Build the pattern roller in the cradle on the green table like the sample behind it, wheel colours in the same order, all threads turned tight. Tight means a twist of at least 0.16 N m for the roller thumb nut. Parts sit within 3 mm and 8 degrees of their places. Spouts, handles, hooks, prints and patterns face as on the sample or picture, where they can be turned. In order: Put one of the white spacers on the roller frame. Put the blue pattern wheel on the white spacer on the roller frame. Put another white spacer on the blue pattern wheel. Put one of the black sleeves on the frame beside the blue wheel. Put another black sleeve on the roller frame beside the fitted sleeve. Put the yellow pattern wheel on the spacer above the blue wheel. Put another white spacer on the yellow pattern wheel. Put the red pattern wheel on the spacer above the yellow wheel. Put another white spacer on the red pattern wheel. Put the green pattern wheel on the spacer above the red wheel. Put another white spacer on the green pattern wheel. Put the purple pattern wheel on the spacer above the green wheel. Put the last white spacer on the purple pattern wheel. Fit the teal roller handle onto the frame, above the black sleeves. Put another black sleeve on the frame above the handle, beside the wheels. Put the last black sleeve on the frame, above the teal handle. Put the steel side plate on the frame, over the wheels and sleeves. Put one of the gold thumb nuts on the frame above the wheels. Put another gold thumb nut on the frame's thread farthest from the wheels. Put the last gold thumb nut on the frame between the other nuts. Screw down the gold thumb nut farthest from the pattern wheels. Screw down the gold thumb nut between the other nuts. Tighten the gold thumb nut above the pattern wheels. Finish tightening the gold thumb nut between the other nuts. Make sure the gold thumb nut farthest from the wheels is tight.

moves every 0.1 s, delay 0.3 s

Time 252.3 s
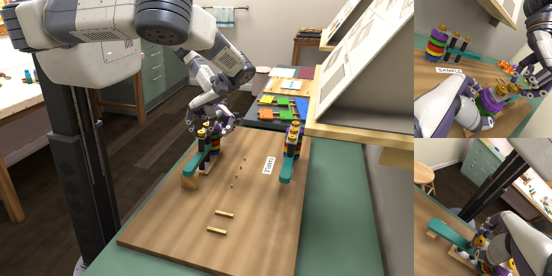C528 R496599455500600500405500531027t515526625i523567626m507568626r490540566l479539560e482510394 L506613480446535424418500558033t516486625i515423625m506455563r490457556l478458551e476565596

Rt501505499i500496499m499498499l500500499 Lt500482497i502517497
Rt501508498i499495498m499497498r500500497l500500497
R501500500500513500500t501507498l501500497e494508485 Lt500484498i502516497
R500500500500534500500t500505499i499496499m500498499r500500497 Lt500485498
R500500499500549500500r500500497l501500498 Li501515497
R500500499500553500500l500500498e478486466 Lt499486498i501514498
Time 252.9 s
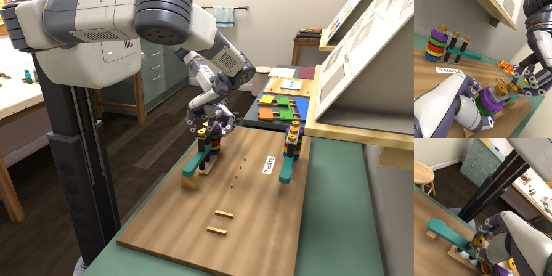C528 R496599455500600500405500531019t515529624i524562626m506563626r490540565l478539559e482510394 L506613480446535423418500558032t516486624i515423625m506455563r490457556l478458551e476565596

R500500499501554500500r500501498
R500500500501555500500t502506499m500497499r500501498l500501498 Lt500485498i502515498
R499500500500554500500t502507498i499495498
R499500501500553500500r499501498l500501498
R500500500500544500500r499501498
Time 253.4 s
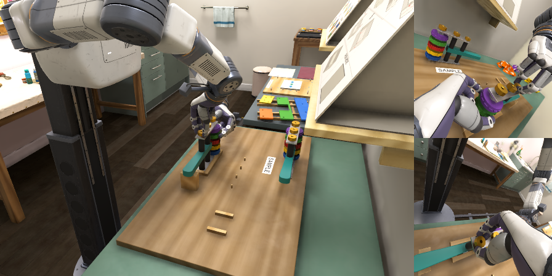C528 R496599455500600500462500593018t514529624i524562626m506564625r490541561l479539555e473507379 L506613480446535423418500558033t515486624i515423625m506455563r490457556l478458551e476565596

R500500500500530500500m500497499
R500499500500520500500t502506499i499496499
R500499500500516499500t502505499i500497499m500498499e502487513
R500500500500514499500r500500501l500500501
R500500499500514500500
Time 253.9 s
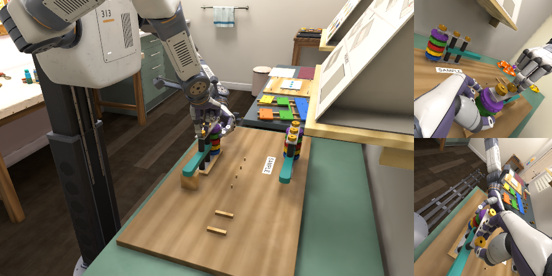C528 R495599455499600500534500594018t514529624i524562625m506563625r490542558l478541553e470488384 L506613481446535423418500558032t516486624i516423626m506455563r490457556l478458551e476565596

R500500500500515500500t502505499i499497499e501496506
R500500501500519500500e502498505
R501499501500533500500e504506501
R501499501500546500500e506522492
R499500500500553500500t502507498l501500500e509544484
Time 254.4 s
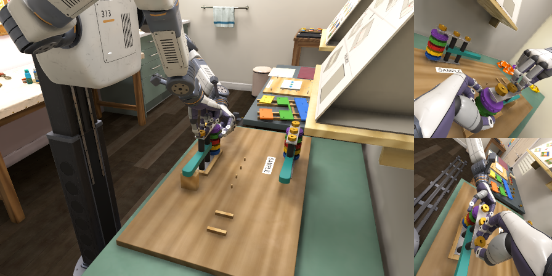C528 R496599455500600500557500582018t514529624i524562625m506564625r490542559l478541554e471484389 L506613480446535423418500558032t516486624i516423626m506455563r490457556l478458551e476565596

R499500500499548500500t503508498e510554483
R499500499499530501500t503508498i499496499m500497499r500500499l501500499
Rt502507499
Rt501506499
Rt500506499r500501499
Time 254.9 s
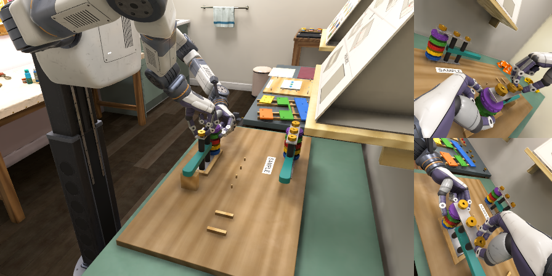C528 R496599455500600500597500526018t515529624i524562625m506564625r490542559l478541554e474498385 L506613480446535424418500558032t515486624i516423626m506455563r490457556l478458551e476565596

Rt500507498
R500500501501513499500t500512497i499492498m500494498e502525495
R500500501500531500500t501517495i498490497m500492497l500501499e509542502
R499500500500543500500r500500499
R500500500500546500500r500501498l500501499
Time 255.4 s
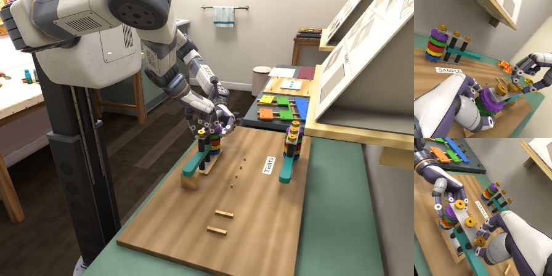C528 R496599455500600500599500516018t516530624i524562626m506563625r490542558l479541553e475501384 L506613480446535424418500558032t516486624i516423626m506455563r490457556l478458551e476565596

R500500501500547500500t502513497i499492498m500494498l500500499e516528530
R500500501499546500500t502511497i499493498
R500500501499533500500t502513496i499492498
R500500500500516500500t503515495i498491497m499492497
R500500500500504500500t503516495
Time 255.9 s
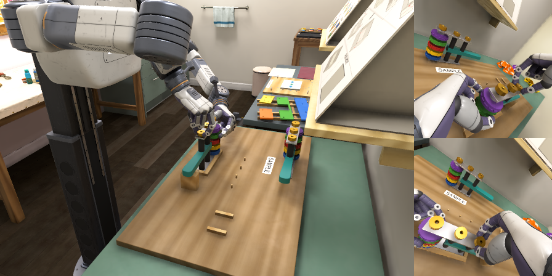C528 R495599455500600501583500444017t514530624i524562626m507563625r490543556l478542551e481519391 L506613480446535424418500558032t516486624i516423626m506455563r490457556l478458551e476565596

Rt502513496i498492497m499493497
Rt502511497i499493498m500495498
Rt501507498i499495499m500497499
Rt500502500i500499500m500499500
Rt500499500i500501500m500501500
Rt500497500i500503500m500503500
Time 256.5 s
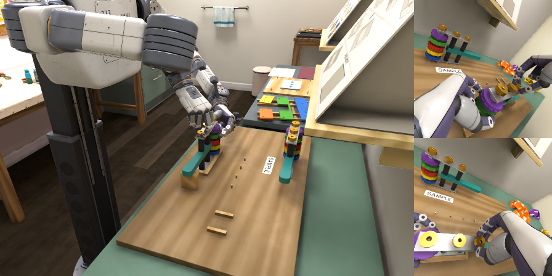C528 R495599455500600500569500427017t515530624i524562626m506563625r490543556l478542551e483525396 L506613480446535424418500558032t516486624i516423626m506455563r490457556l478458551e476565597

Rt500495500i500507500m500505500r500499501l500500501
Rt500495500i499507500m500505500r500498503
Rt500498500i500504499m500503500r500497505l501498505
Rr500498506l501499503
R500500500500493500500i500499500m500499500l501497504
R500500500500473500500r500500504l501498503e495481486
R500500500500454500500e487478470 Le500500500
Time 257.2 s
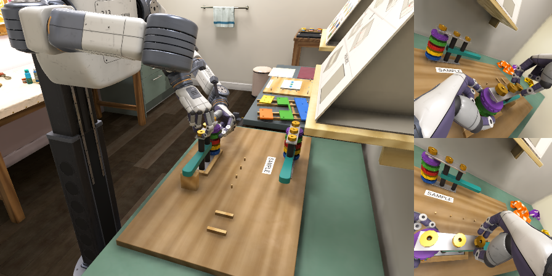C528 R495599455500600500569500427029t515525624i524569626m506569625r490542558l478541552e483524396 L506613480446535424418500558032t516486624i516423626m506455563r490457556l478458551e476565597

R500500499500445500500r500500502l500500502e479481457
R500500499501442500500r500500502
R500500499501442500500
R500500499500443500500l500501501e472469467
R500499500500445500500e478462480
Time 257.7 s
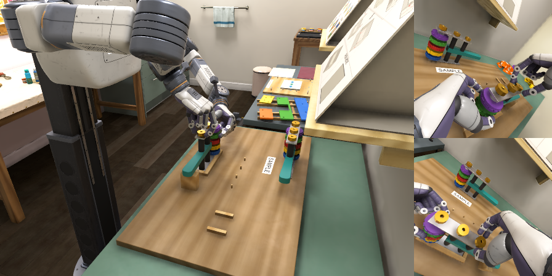C528 R496599456500600500593500463028t515525624i524569626m506568625r490540565l479538558e479518387 L506613481446535423418500558032t516486624i516423626m506455563r490457556l478458551e476565596

R501499500501447500500e487455497
R501499500501446500500e499447519
R501500500501444500500
R502499501501444500500
R502499501501445500500e515479541
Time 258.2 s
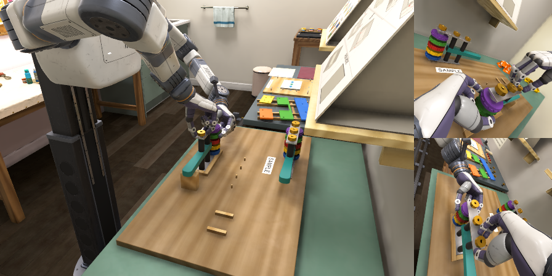C528 R495599455500600499577501564028t515525624i524569626m506568625r490540566l479539559e467501374 L506613480446535424418500558032t516486624i516423626m506455563r490457556l478458551e476565597

R500499501500444501500m501502500e514501525
R498501499499443501500m501505501e515521510 Lt500484498i500512497
R500502499499442501500m501507502e516534503
R501501500499442501500m500502501e516543501
R501501500499443500500e516547505 Lt500482498i501515498
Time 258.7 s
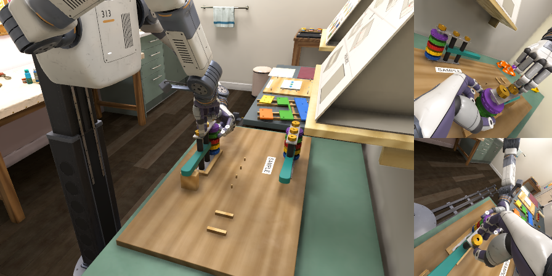C528 R496599456501600501490499600026t515525624i524569626m506564624r490540566l479539559e473486391 L505613480446534424419500558033t515487624i516425626m506455563r490457556l478458551e476565597

R501500501500444500500m500499500e515547509 Lt501479497i502519497
R501500501500461500500e511534510 Lt500478496i502520496
R501500501500482500500 Lt500481497i502519496
Lt500483498i502518497
Lt500484498i502516497
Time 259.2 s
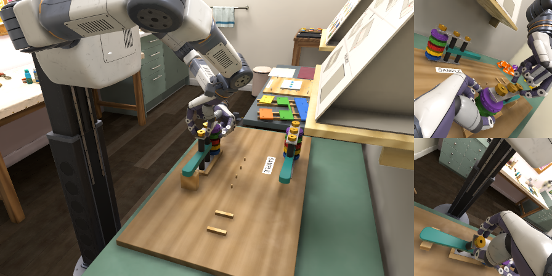C528 R496599455500600500416500554029t515525624i524569626m506570626r490540566l479539559e480505393 L506613480446535424418500558032t516486624i515423625m506455563r490457556l478458551e476565596

Lt500485498
Rt500505500i500494500m500494500 Li501514498
Li501515497
Rt500505500i500493499m500494499
Rt500504500i500498499m500493499
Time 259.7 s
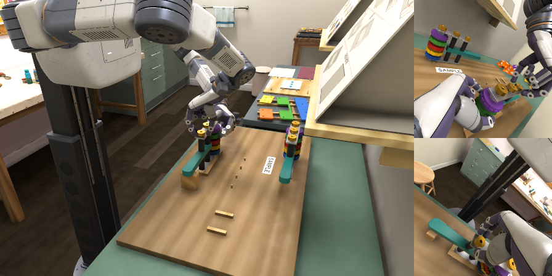C528 R496599455500600500405500531028t515525624i524568626m507569626r490540566l479539559e482509395 L506613480446535424418500558032t516486625i516423625m506455563r490457556l478458551e476565596

Rt500501499i500497499m500498499
Rt501506498i499495499m500497499r500500498l500500499 Lt500483497i501516497
R501500500500508500500t501505498i499496499r500500497l501500497e497507491
R501500500500527500500
R500500499500545500500r500500497
R500500499500553500500r500500497l500501498
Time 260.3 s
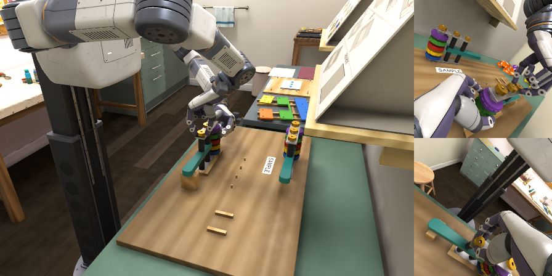C528 R496599455500600500405500531018t515529624i524563626m507563626r490540565l478539559e482509395 L506613480446535424418500558032t516486624i515423625m506455563r490457556l478458551e476565596

R500500499500555500500t501505499
R500500499500555500500t501506499i500496499r500501498l500501498
R499500500501554500500t501507499i500495499m499497499r500501498l500501498
R499500500501555500500r500501498 Lt499484498
R499500500500549500500r499501498l500501498
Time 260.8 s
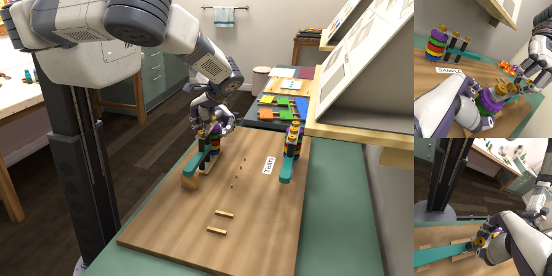C528 R496599455500600499456501590018t514530624i524563625m507563626r490540561l479540555e474507380 L506613480446535423418500558032t516486624i515423625m506455563r490457556l478458551e476565596

R499500500500535500500t502507498i499496499
R500500500500522500500
R500500500500516500500t503507499r500501499e503486516
R500500500500515500500t503505499i499497499m500498499e502492510
R500500500500515500500l500499501
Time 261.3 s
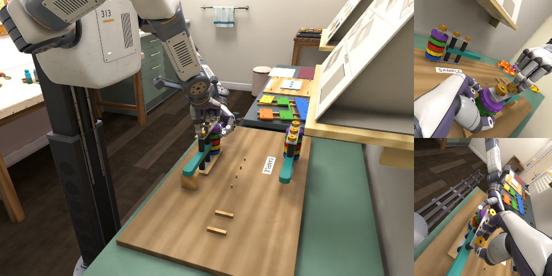C528 R496599455500600500529500596018t514530624i524563626m506562626r490541559l478541553e470488384 L506613480446535423418500558032t515486624i515423625m506455563r490457556l478458551e476565596

R500500500500516500500r500500501e501496506
R500500501500523500500e502499504
R500499501500536500500e504509500
R500500501500548500500e507526490
R499500501500554500500t502507498e510549482
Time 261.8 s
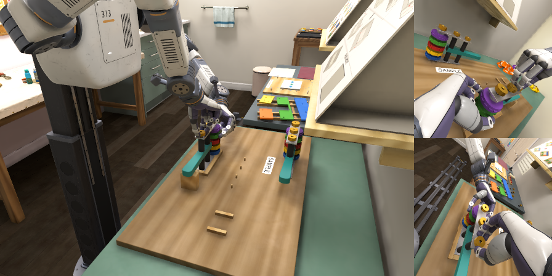C528 R496599455500600501555500583018t515529624i524563626m506562625r490542558l478541553e471484389 L506613480446535424418500558033t515486624i515423625m506455563r490457556l478458551e476565596

R499500500499545500500t502508498e509554482
R499500500499525501500t502509498r500500499l501500499
Rt502507498i499496499
R500500501t502504499i499496499m500499499
hold
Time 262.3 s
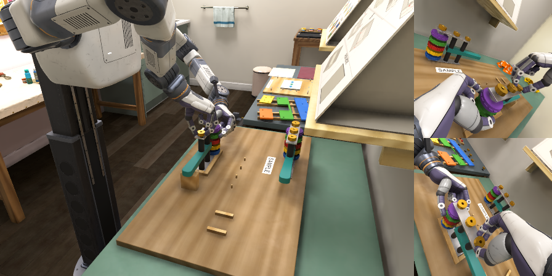C528 R495599455500600500598500519018t515529624i524563625m506562625r490542559l478541553e474499384 L506613480446535424418500558033t515486624i515424625m506455563r490457556l478458551e476565597

Rr500500501l500500501
R500500500500502500500t502506499m500498500
R500500501500516500500t502510497i499494498m500496499e504527497
R500500501500533500500t502512497i499493498m500495499r500501499l500501499
R500500500500544500500t502513497i499493498m500495498r500501498l500501498
R500500501500546500500t503514496i499492498m500494498
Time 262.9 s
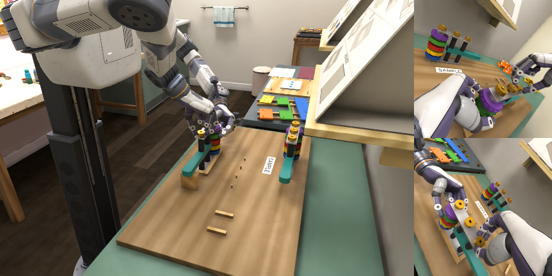C528 R495599455500600500599500515018t515529624i524563625m506562625r490542559l479541553e475502384 L506613480446535424418500558033t515486624i515424625m506455563r490457556l478458551e476565597

R501500501499547500500t503512497m500496498r500501498
R501500501499545500500t503514496m500495498l500500499e512529526
R500500501500531500500t504516495i498491497m500494497 Lt499483498
Rt504517495
Rt504514496i498492498m500494498
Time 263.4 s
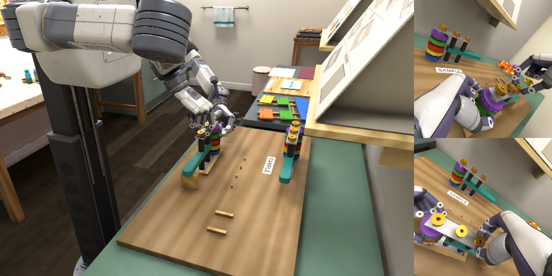C528 R495599455500600500586500449017t514530624i524562625m506562625r490543557l478542552e481520392 L506613480446535424418500558033t515486624i515423625m506455563r490457556l478458551e476565596

Rt504512497i499493498m500495499
Rt504514496i499492498m500494498
Rt502508498i499495499m500497499
Rt500501500i500499500m500499500
Rt500498500i500502500m500502500
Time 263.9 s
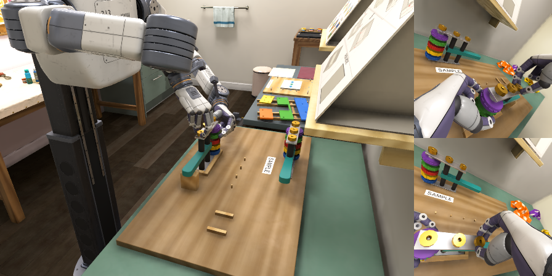C528 R495599455500600500569500427017t513531624i524563626m506562625r490543556l478542551e483525396 L506613480446535424418500558033t515486624i515424625m506455563r490457556l478458551e476565596

Rt500496500i500504500m500504500
Rt500496499i499505499m500505499
Rt500497500
Rt501499500i500503500r500498503l500499503
Rt502499500m500501500r500499503
R501500500500491500500t502500500r500498506l501498506
R501500499500470500500e494480485
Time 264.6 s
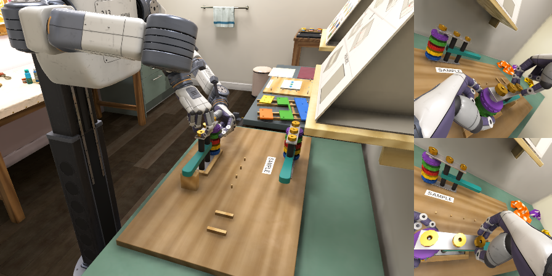C528 R495599456500600500569500428026t513526624i523568625m506567625r490543556l478542551e483525396 L506613480446535424418500558032t515486624i515423625m506455563r490457556l478458551e476565596

R500500499500453500500l500500503e486481468
R499500499500446500500r500500502l500500502e474496452 Le500500500
R500499499500454500500t500499501r500500502
R501500499500474499500
R503500500r500500502l501500501
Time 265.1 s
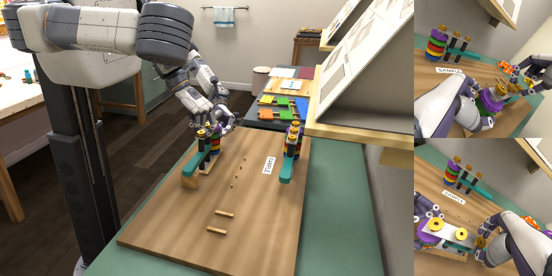C528 R496599456500600500590500456028t515525624i524569626m506568625r490541562l478539557e480519390 L506613480446534423418500558032t515486624i515423625m506455563r490457556l478458551e476565597

hold
R501500501r500499501
Rr500499501l500500501
hold
R500500500t500506500i500494500m500496501
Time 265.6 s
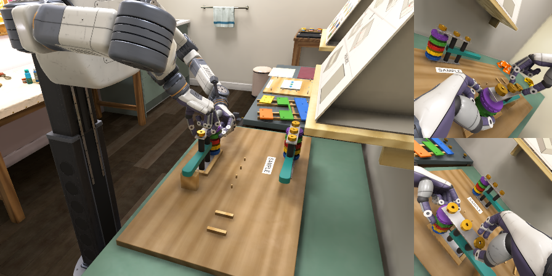C528 R496599455500600500600500496029t515524625i524569626m506568625r490541565l479539559e474519379 L506613480446535423418500558032t515486624i515423625m506455563r490457556l478458551e476565597

hold
Rt500506499i500494499m500495500
Rt500500499i500494500m500494500
Ri500495500m500494500
Rt501501500i499500500m500499500
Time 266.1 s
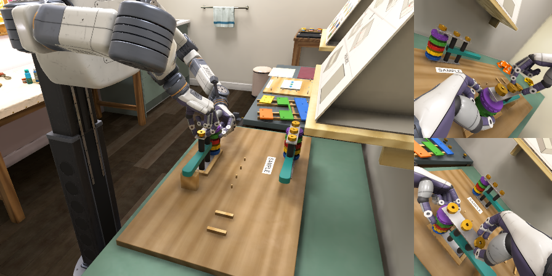C528 R496599455500600500600500496023t515527625i524565626m506565626r490540566l479539560e474519379 L506613480446535423418500558032t515486624i515423625m506455563r490457556l478458551e476565597

Rt502514497i499497499m500497498r500500499l500500499
Rt503527491i498492496m499492495r500500497l500500497
R500500500500502500500t504535486i498486494m499486493l501500497
R501500500500516500500t504532487i498485494r500500497
R501500500500533500500m499485493r500500497l501501498
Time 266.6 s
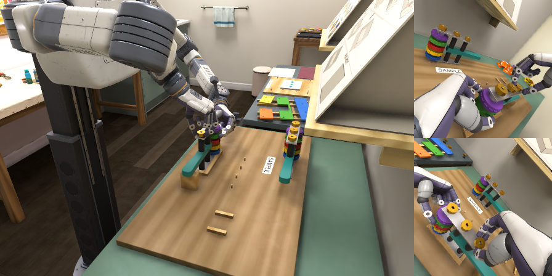C528 R496599455500600500600500496019t515527625i523561625m507561626r490540566l479539560e474519379 L506613480446535423418500558032t515486624i515423625m506455563r490457556l478458551e476565597

R501500500500543500500r500500497l501500498e516527529
R500500500500544500500r500500497l500500498
R500499499499531500500r500500497l500500498
Rt504525491i498490496m500487494l500500498
Rt504524492i498491497m500488495r500501497l500501498 L500501500500500500500
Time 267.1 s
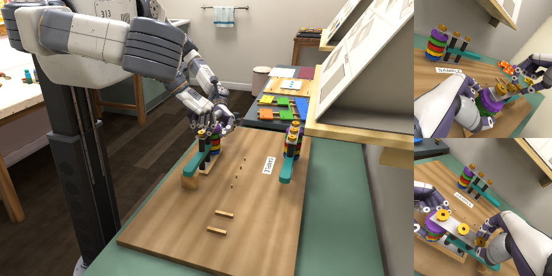C528 R496599455500600500595500468016t514530624i524561625m506561625r490540562l479540556e478526386 L506613480446535423418500558032t515486624i515423625m506455563r490457556l478458551e476565597

Rt504527490i498489496m500486494l500501498
Rt505530488i498488495m500485493
R500500499t502517495i499493498m500491497
Rt500501500i500499500m499499500r500499501l500499501
Rt500498500i499502500m499502500
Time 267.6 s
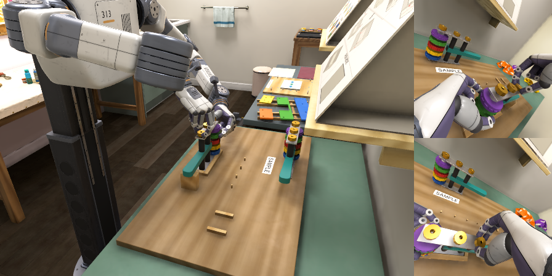C528 R496599455500600500578500437016t514530624i524560625m506562625r491541557l479541552e480531392 L506613480446534423418500558032t515486624i515423625m506455563r490457556l478458551e476565597

Rt500496500i499504500m499504500
Rt500495499i500507499m500506499r500500502l500500502
Rt501496500i500508500r500500502l501499502
Rt501499500i500505501r499501505l501498503
Rr500500504l501498503
R500500500501492500500l500500502
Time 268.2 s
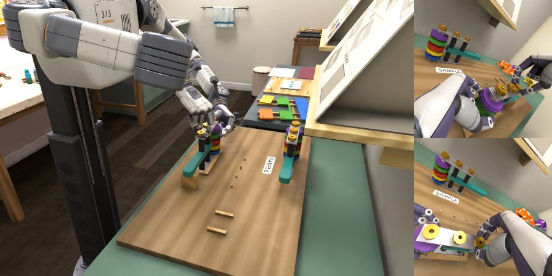C528 R496599455500600500578499437024t514525624i524564625m506566626r491540558l478540553e480531391 L506613480446534423418500558032t515486624i515423625m506455563r490457556l478458551e476565597

R501500500501475500500r500500502l500500502e493483483
R500500499500461500500r500500502
R500500499500455500500l500500502e484469469
R499500500500462500500r500500502
R500499501500478500500l500501501
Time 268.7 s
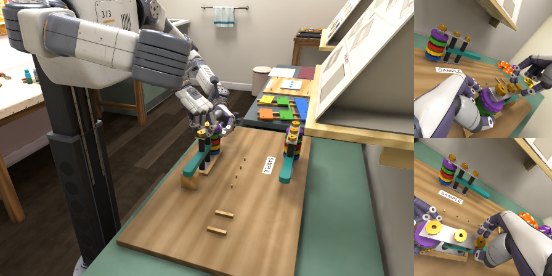C528 R496599455500600500586500449029t515524624i524569626m506569625r491540563l479538557e479529388 L506613480446534423418500558032t515486624i515423625m506455563r490457556l478458551e476565597

Rl500501501
hold
hold
R501500500
hold
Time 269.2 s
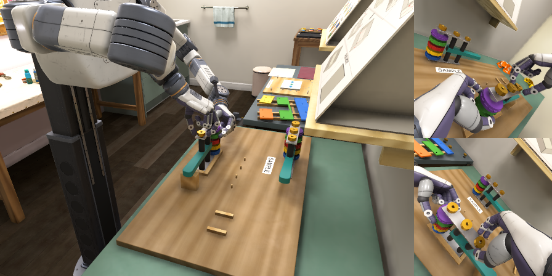C528 R496599455500600500600500497029t515524624i524569626m506569625r491540566l479539559e474520379 L506613480446534423418500558032t515486624i515423625m506455563r490457556l478458551e476565596

hold
Rt500504500i500494499m500496500
hold
Rt500504500i500494500m500496500 Lt498484498
Rt500499500i500496500m500496500
Ri500496500m500496500
Ri500495500m500496500
